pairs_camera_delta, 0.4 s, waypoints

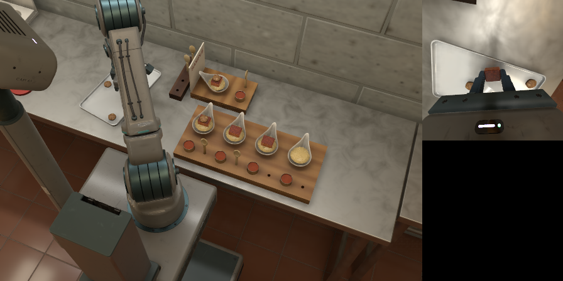R -275 -164 1587, 2 53 85, -16 84 -52, 34. Base. Camera 1279, -1 -53 -85

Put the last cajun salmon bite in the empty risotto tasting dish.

position x=+21 y=-7 z=-39 rotation rx=+0.1 ry=+2.3 rz=+3.6 grip=-2 | base forward=+0 left=+0 turn_left=+0.0
